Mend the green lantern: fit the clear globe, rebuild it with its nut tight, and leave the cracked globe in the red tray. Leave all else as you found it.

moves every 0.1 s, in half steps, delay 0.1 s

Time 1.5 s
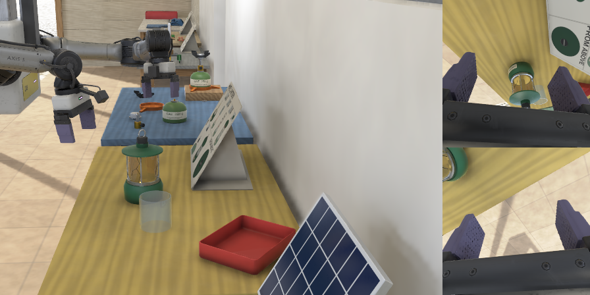C517 R408601607512599506470510405094e330541569 L449601725505599485590489458094e416575804

hold
B500495503
B500484510
B500468520
B500454529
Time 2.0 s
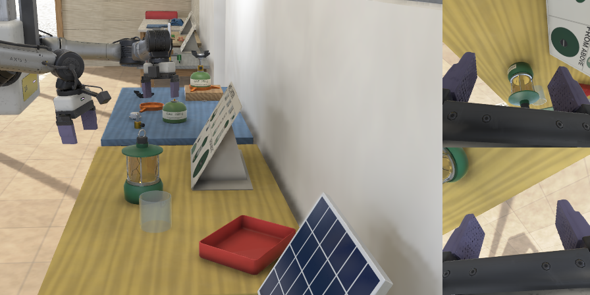C517 R410601607512599507471510405094e332541567 L449601725505599486590489459094e415575803

B499444535
B497441537
B495443536
B495452531
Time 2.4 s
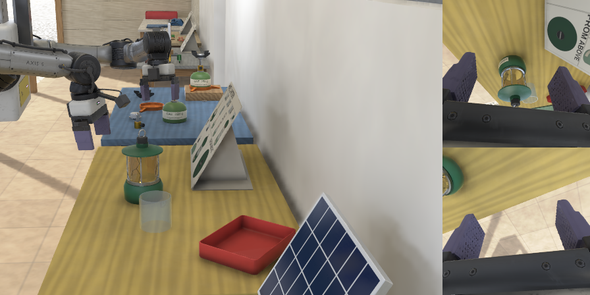C517 R423601591512599508481510402094e348541547 L450601713507599486594489469094e409575790

B495464523
B497479513
hold
hold
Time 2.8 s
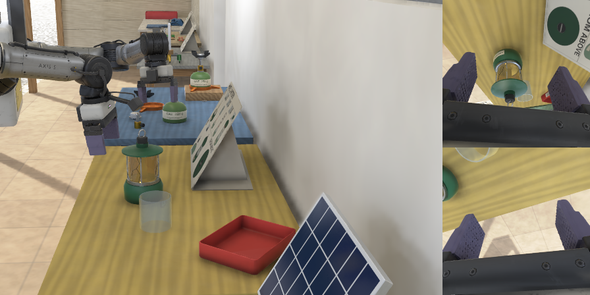C517 R430601583511599508487510401094e359541533 L449601706507599486596489474094e403575779

hold
hold
hold
hold
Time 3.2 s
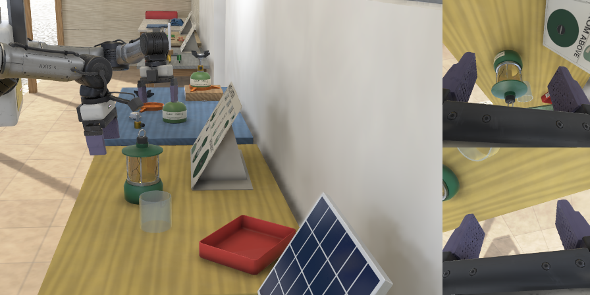C517 R429601584511599508487510401094e359541533 L449601707507599486596489474094e403575780

hold
R505500523501510502460 L497500523
R510500548499522503460 L496500544
R514500573499530505460 L495500569
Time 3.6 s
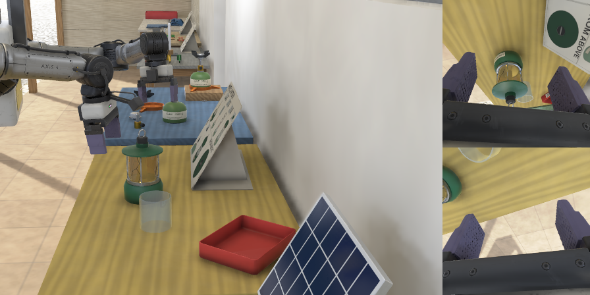C517 R430601587511599508482510402094e361542533 L449601709507599486596489474094e402575781

R516500584499536505500 L494500579
R515500582500536504460 L493500570
R514500578500536504468e617662543 L495500554
R515498580499536505500e617634562 L498500532
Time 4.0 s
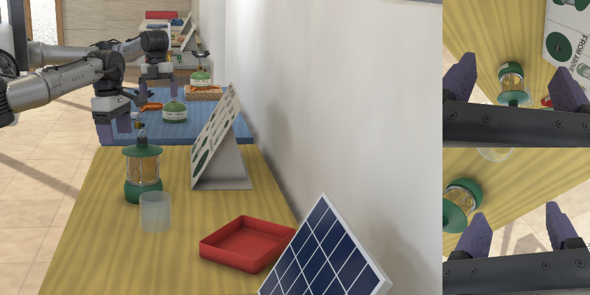C517 R433601603509599505458509410066e380565534 L448601724508599486596489474094e396576791

R517498586499536505500e616586575 L498500513
R519500589499538505500e604540575
R518500587499540505500e593510572
R516498588499540505500e585490570
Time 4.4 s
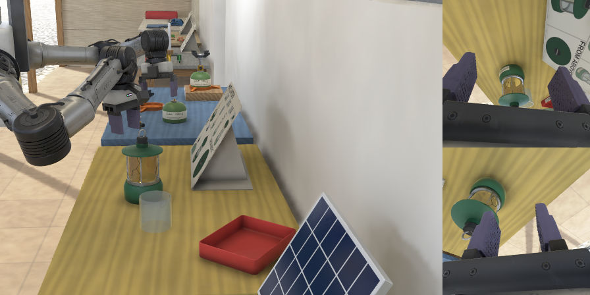C517 R437600621506600502435506424048e404585548 L448601727507599486596489474094e394577793

R516498588499538505500e578478570
R514498589500538504500e570468570
R516498588501540506500e563460569
R515500580500536504500e551460558 L500500500
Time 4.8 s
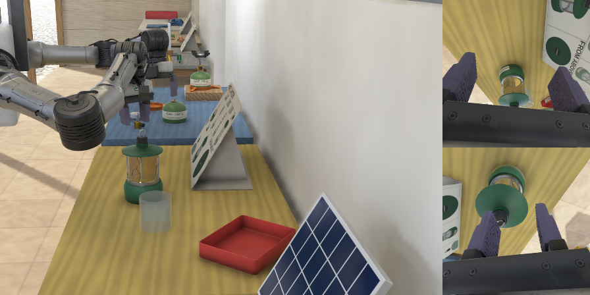C517 R440600640503600500416502446048e421581562 L448601727507599487596489474094e394576793

R512498565500530504500e540464555
R506498541501518502500e523480535
R503500517e509492515
hold
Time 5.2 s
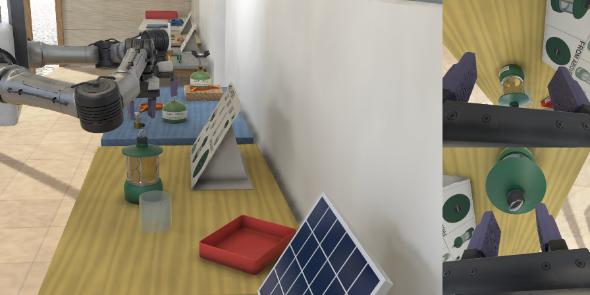C517 R443600652500600500408500462048e429574573 L448601727507599487596489474094e394576793

hold
R499502505500510500500e502488503
R497506511500518500500e503480501
R497512514501524502500e504488507
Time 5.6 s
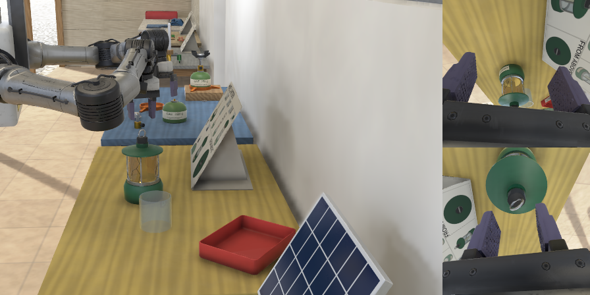C517 R443600652500600500407500464048e430573574 L448601727507599486596489474094e394576793

R497520511501528502500
R498532508500530500500
R499542505500528500500
R497556502500520500500
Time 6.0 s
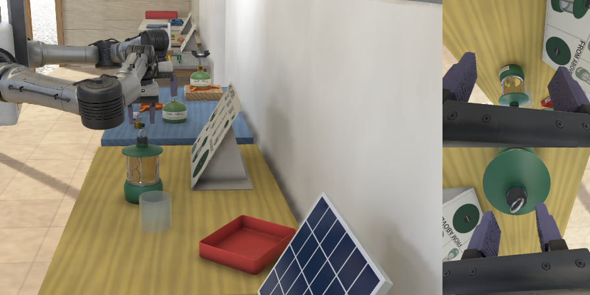C517 R442606655500600500401500485048e430573575 L448601727507599486596489474094e394576793

R498564501500510500500
R500556500
R502538499500504500500
R502518499500516500500
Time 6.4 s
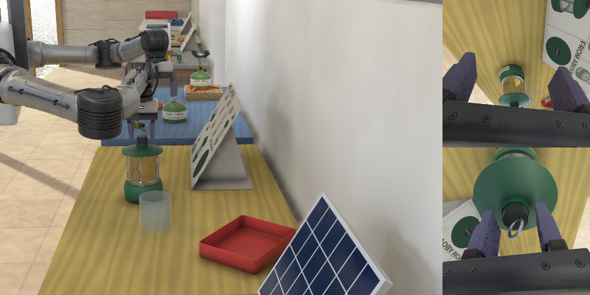C517 R442617655500600500400500492048e430579575 L448601727507599486596489474094e394576793

R500506500500528500500
R500500500502522499500
hold
hold
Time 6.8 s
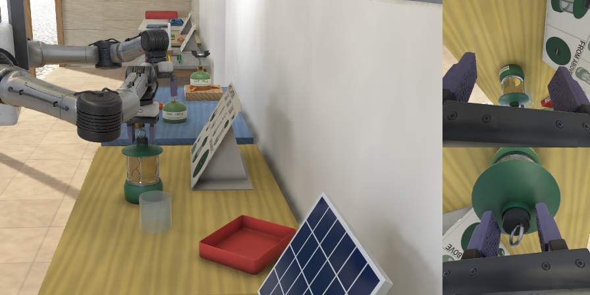C517 R442619655500600500400500507048e429580574 L448601727507599486596489474094e394576793

R500500500500500500469
hold
hold
hold
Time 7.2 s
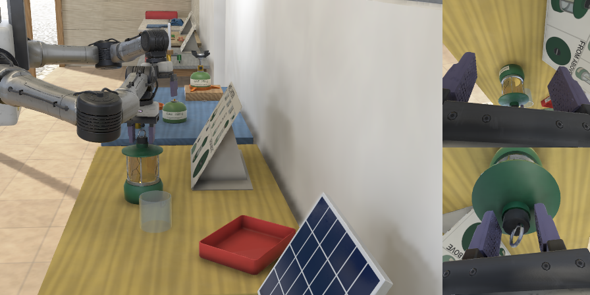C517 R442619655500600500400500507041e429580574 L448601727507599486596489474094e394576793

hold
hold
R498500501500492500500
R498500501500454500500
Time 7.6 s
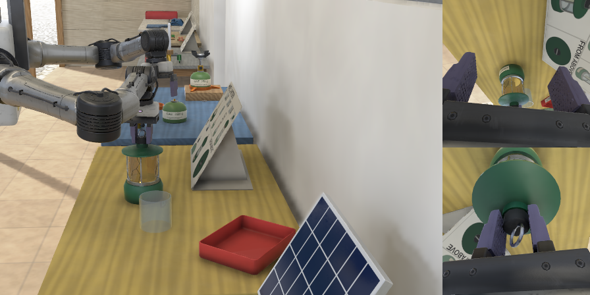C517 R442619655500600500400500507031e429580574 L448601727507599486596489474094e394576793

R500500500500412500500e502492499
R500500500500390500500
R498500501500386500500
R498500501500384500500
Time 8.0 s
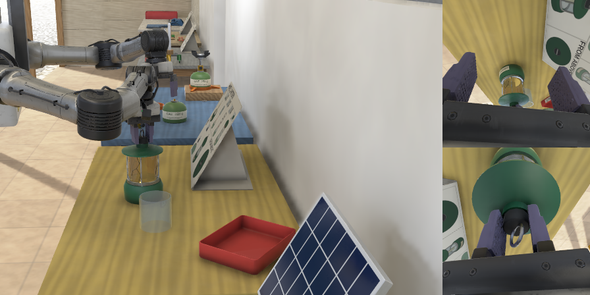C517 R442619655500600500415500447031e429579574 L448601727507599486596489474094e394576793

R498500501500386500500e501492497
R498500501500386500500
R497500499500384500500
R497500499502386499500
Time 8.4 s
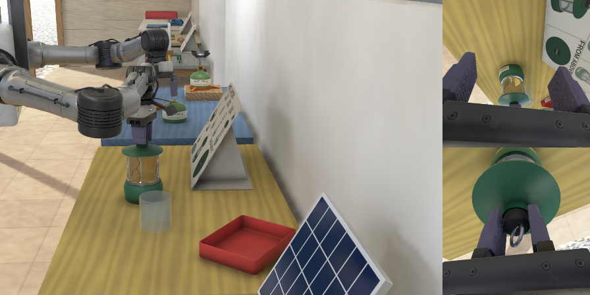C517 R442619655500600500481500402031e430578574 L448601727508599486596489474094e394576793

R497500499500386500500 L500500500
R499500498500386500500e501490502
R499500498500384500500
R499500498500386500500
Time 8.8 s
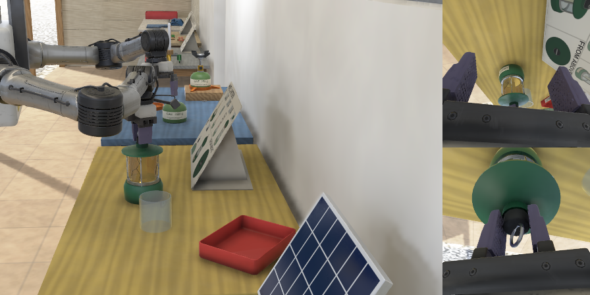C517 R442619655500600500560500420031e430577574 L448601727507599486596489474094e394576793

R499500498500394500500
R499500498500432500500
hold
R499500498501496502500
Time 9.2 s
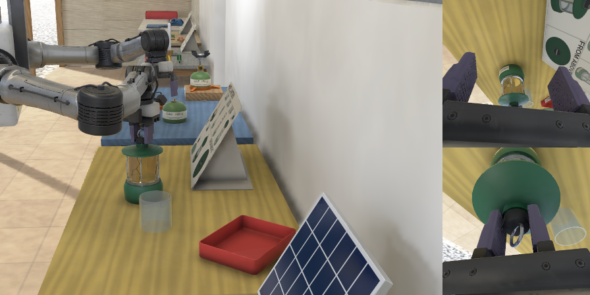C517 R442619655500600500595500469031e430577574 L448601727507599486596489474094e394576793

hold
R499500498500500500500
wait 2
R499500498501502502510
R499500498501502502509
hold
R499500498500500500500
hold
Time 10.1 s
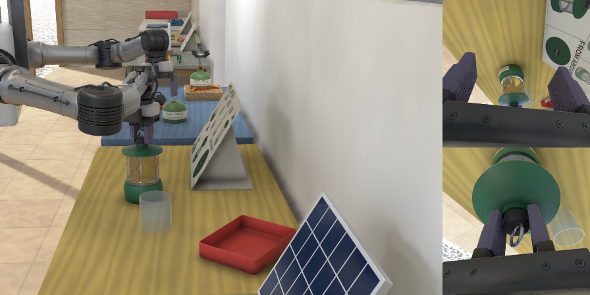C517 R442619655500600500595500469031e430577574 L448601727507599486596489474094e394576793

hold
hold
hold
R500500500500508500500
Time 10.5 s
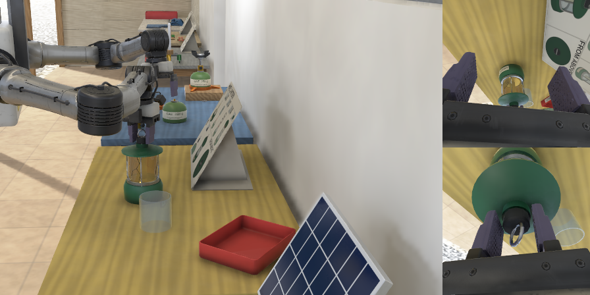C517 R442619655500600500595500470040e430577574 L448601727507599486596489474094e394576793

R502500499500546500500
R502500499500588500500e500498500
R500500500500610500500
R500498500500614500500
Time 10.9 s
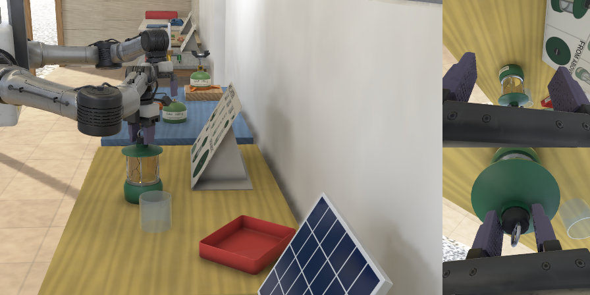C517 R442619655500600500586500450040e430577574 L448601727507599486596489474094e394576793

R500500500500614500500
R500500500500614500500
R500500500500614500500e500500500
R500500500500614500500
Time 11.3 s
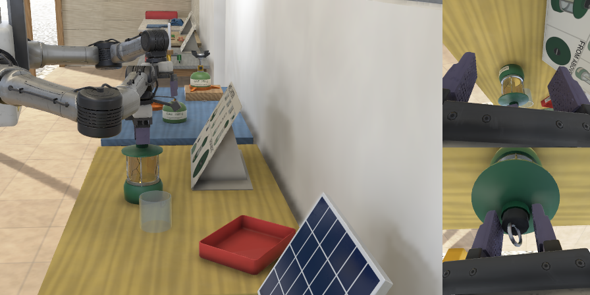C517 R442619655500600500512500401040e429578574 L448601727507599486596489474094e394576793

R500500500500612500500
R498502501500612500500
R498500501500614500500
R500500500500614500500e500502500
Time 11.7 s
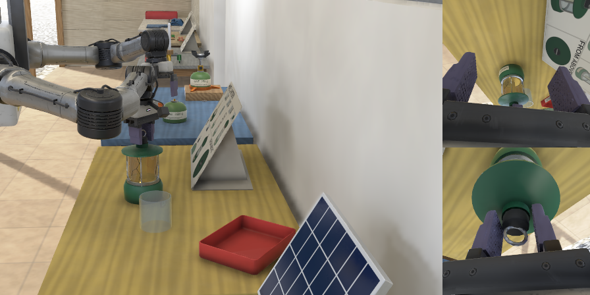C517 R442619655500600500436500423040e429579574 L448601727507599486596489474094e394576793

R500500500500614500500
R500500500500612500500
R500500500501614502500
R500500500501614502500e499502498
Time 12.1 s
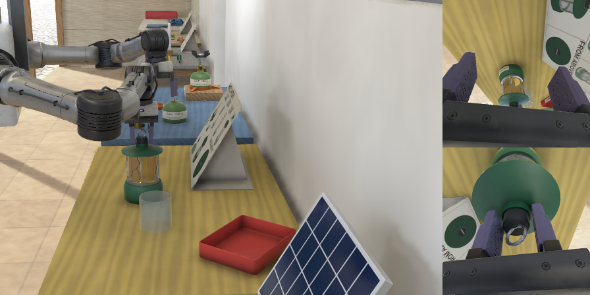C517 R442619655500600500400500495040e429580574 L448601727507599486596489474094e394576793

R500500500500614500500
R500500500500614500500
R500500500500614500500
R500500500498614501500
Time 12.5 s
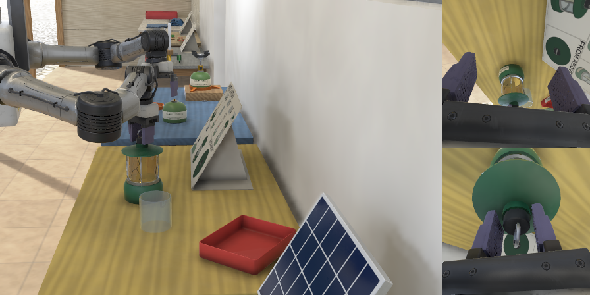C517 R442619655500600500422500563040e429581574 L448601727507599486596489474094e394576793

R500500500500612500500e500500500
R501500502500612500500
R502500499500614500500
R500500500500614500500
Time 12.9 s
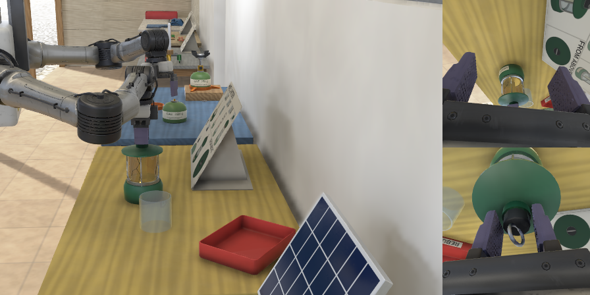C517 R442619655500600500502500600040e429581574 L448601727507599486596489474094e394576793

R500500500500614500500
R500500500500614500500
R500500500500614500500e499504498
R500500500500604500500
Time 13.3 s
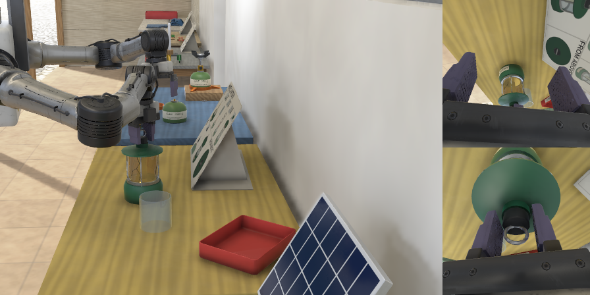C517 R442619655500600500576500565040e429584575 L448601727507599486596489474094e394576793

R500500500500566500500
R500500500500526500500
hold
hold
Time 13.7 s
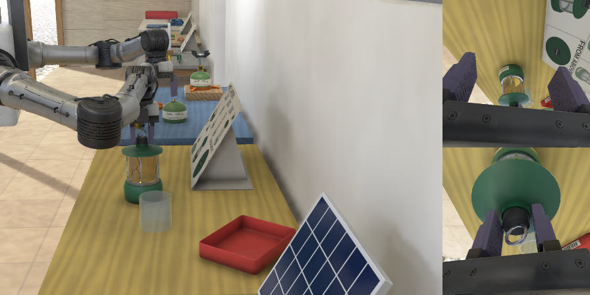C517 R442619655500600500598500521040e429584575 L448601727507599486596489474094e394576793

R500500500500500500477
hold
hold
hold
hold
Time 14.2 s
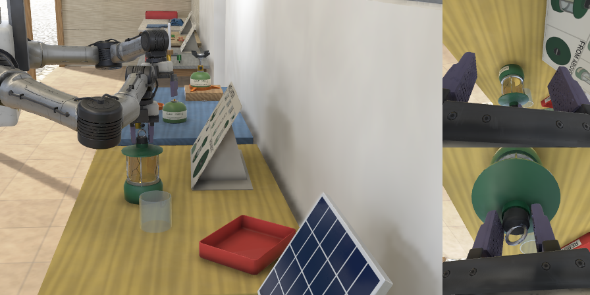C517 R442619655500600500598500520034e429584575 L448601727507599486596489474094e394576793

hold
R500500500500492500500
R500500500500454500500
R500500500500412500500
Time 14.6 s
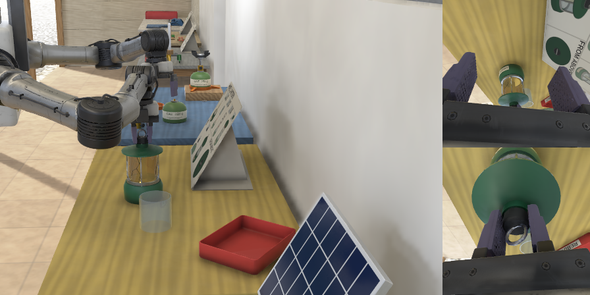C517 R442619655500600500597500522030e429584575 L448601727507599486596489474094e394576793

R500500500500392500500e502488499
R500500500500388500500
R500500500500386500500
R500500500500386500500
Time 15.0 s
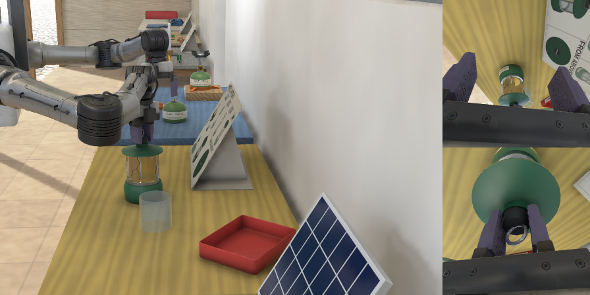C517 R442619655500600500560500580030e429582575 L448601727507599486596489474094e394576793

R500500500500386500500
R499500498500386500500
R499500498500386500500e500490496
R499500498500386500500
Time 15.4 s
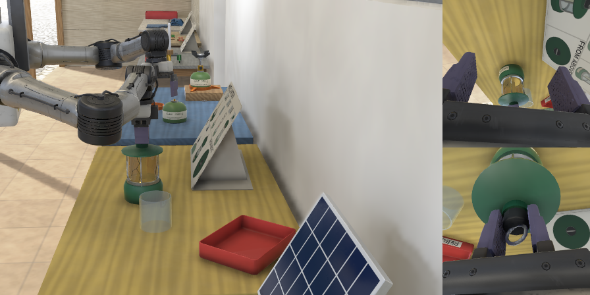C517 R442619655500600500481500598030e429582575 L448601727507599486596489474094e394576793

R499500498500386500500
R499500498500388500500
R499500498500386500500
R499500498500386500500e501490502
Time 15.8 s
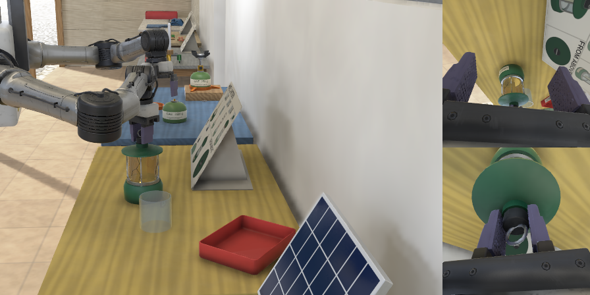C517 R442619655500600500421500562030e429581574 L448601727507599486596489474094e394576793

R499500498500386500500
R499500498500386500500
R499500498500386500500
R501500497500386500500
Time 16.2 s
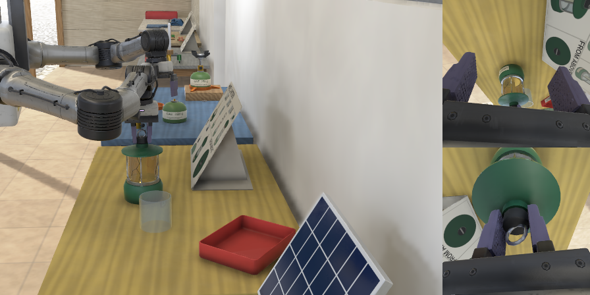C517 R442619655500600500403500474030e429579574 L448601727507599486596489474094e394576793

R501500497500386500500
R502500499500386500500e501490497
R502500499500386500500
R502500499500386500500
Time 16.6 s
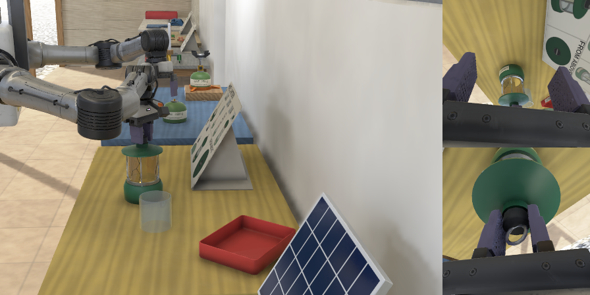C517 R442618655500600500453500412030e429578574 L448601727507599486596489474094e394576793

R502500499500386500500
R502500499500386500500
R502500499500386500500
R502500499502386499500e500490500
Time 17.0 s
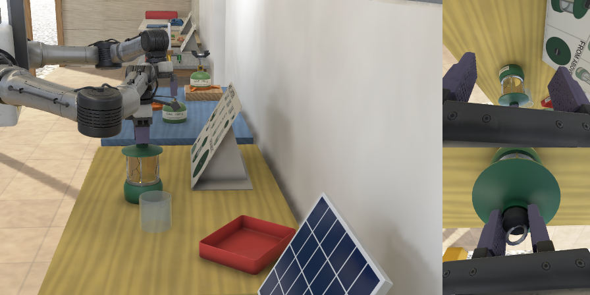C517 R442618655499600500533500406030e430578574 L448601727507599486596489474094e394576793

R500500500502388499500
R500500500502394499500
R500500500500432500500
R500500500500474500500
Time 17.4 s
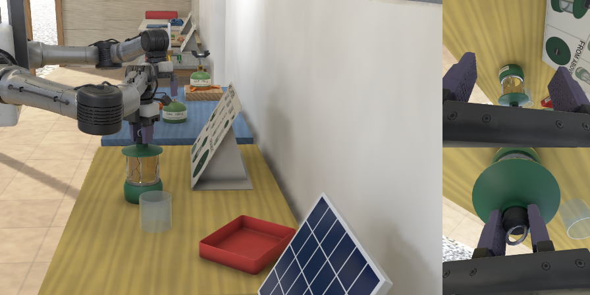C517 R442618655500600500591500458030e430576574 L448601727507599486596489474094e394576793

hold
hold
R500500500500500500510
hold
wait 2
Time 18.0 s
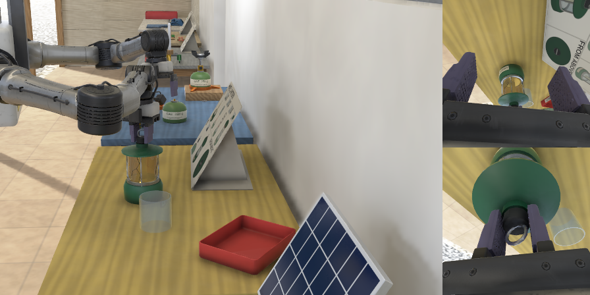C517 R442618655500600500595500469030e430576574 L448601727507599486596489474094e394576793

hold
hold
R500500500500506500500
R500500500500544500500
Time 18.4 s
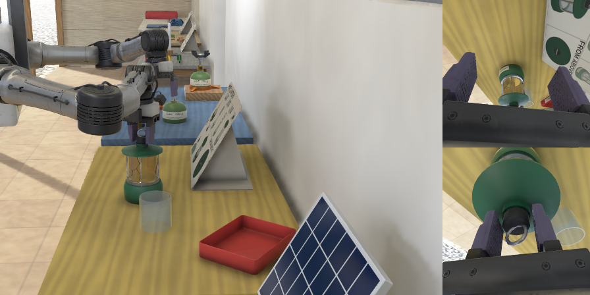C517 R442618655500600500595500469040e430576574 L448601727507599486596489474094e394576793

R500500500500588500500
R500500500500610500500
R500500500500612500500e500498500
R500500500500614500500
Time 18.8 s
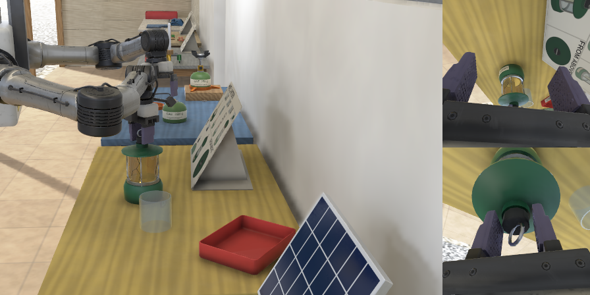C517 R442618655500600500567500426040e429577574 L448601727507599486596489474094e394576793

R500500500500614500500
R500500500500614500500
R500500500500614500500
R500500500500614500500
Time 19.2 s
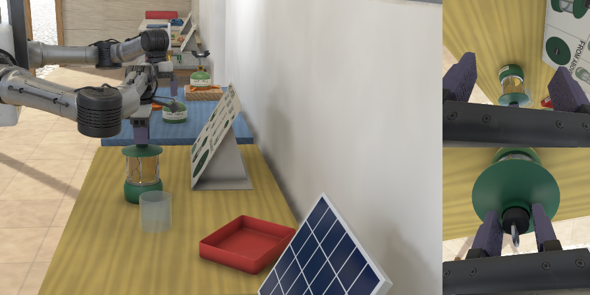C517 R442618655500600500502500400040e429578574 L448601727507599486596489474094e394576793

R500500500500614500500e500502500
R500500500500612500500
R500500500500614500500
R500500500501614502500
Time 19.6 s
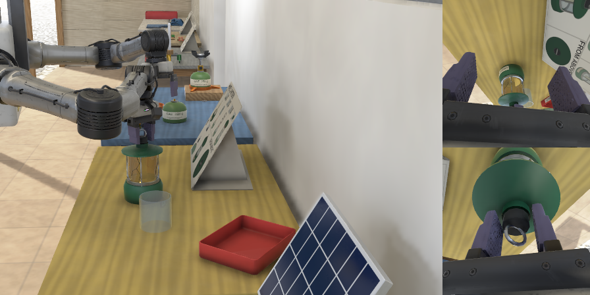C517 R442618655500600500428500431040e429579574 L448601727507599486596489474094e394576793

R500500500501614502500e500498500
R500500500500612500500
R500500500498612501500
R498500501500614500500
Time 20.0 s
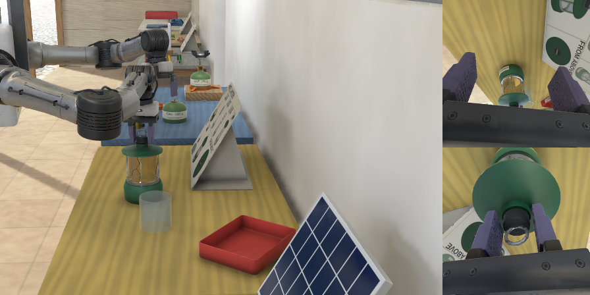C517 R442618655500600500401500516040e429579574 L448601727507599486596489474094e394576793

R500500500500614500500
R500500500500614500500
R500500500500614500500e500502500
R500500500500614500500
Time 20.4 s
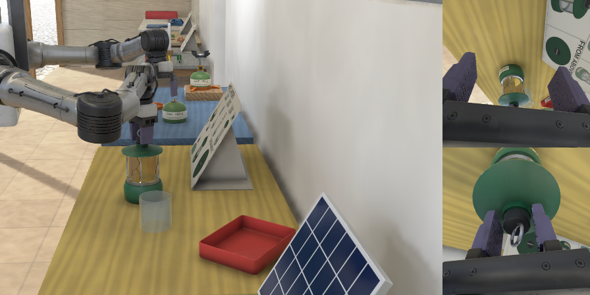C517 R442618655500600500445500583040e429581574 L448601727507599486596489474094e394576793

R500500500500614500500
R500500500500614500500
R500500500500614500500
R500500500500612500500e499502498
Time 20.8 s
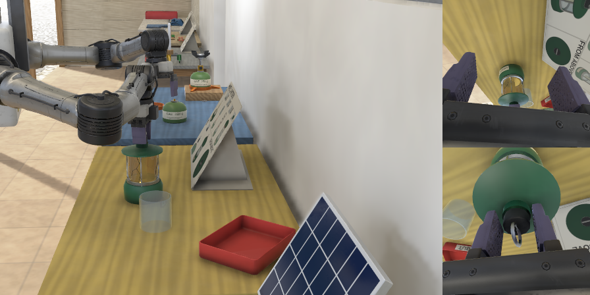C517 R442618655500600500524500597040e429582575 L448601727507599486596489474094e394576793

R500500500500612500500
R502500499500614500500
R500500500500606500500
R500500500500568500500
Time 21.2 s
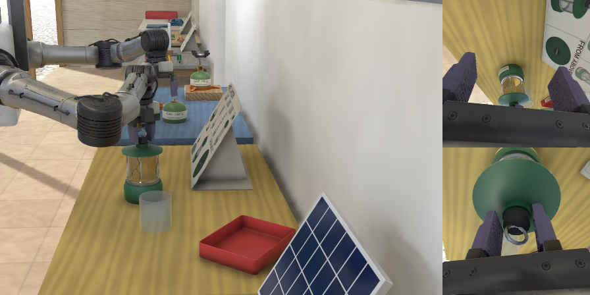C517 R442618655500600500587500549040e429583575 L448601727507599486596489474094e394576793

hold
R500500500502504499500
hold
R500500500500500500500
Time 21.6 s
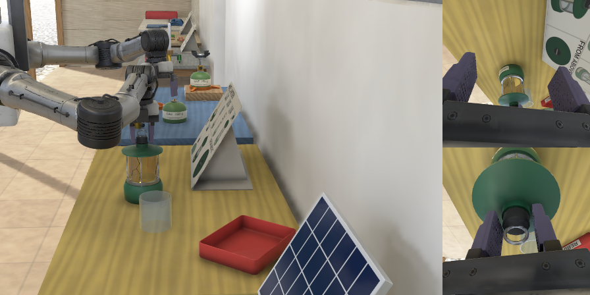C517 R442618655500600500598500521040e429584575 L448601727507599486596489474094e394576793

R500500500500500500477
hold
hold
hold
hold
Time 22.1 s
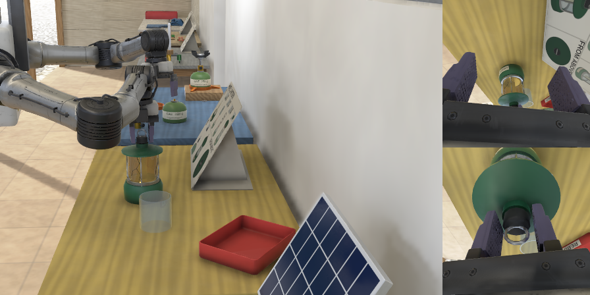C517 R442618655500600501598500521040e429584575 L448601727507599486596489474094e394576793

hold
R500500500500492500500
R500500500500454500500
R500500500500412500500e502488499
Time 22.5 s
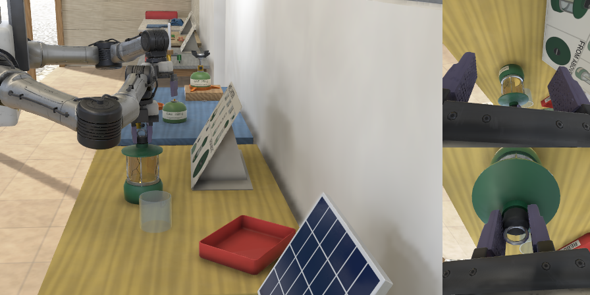C517 R442618655500600501598500521031e429584575 L448601727507599486596489474094e394576793

R500500500500392500500
R500500500500388500500
R500500500500388500500
R500500500499386498500
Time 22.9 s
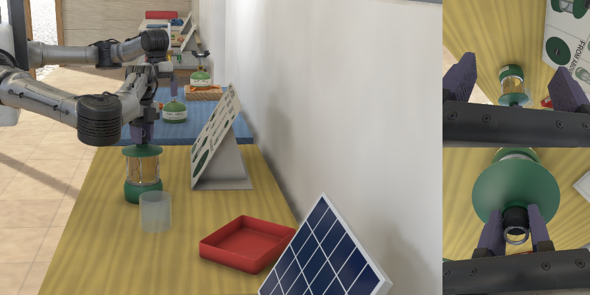C517 R442618655500600501567500574031e429582574 L448601727507599486596489474094e394576793

R500500500499384498500
R500500500500386500500e502490499
R499500498500386500500
R499500498500386500500
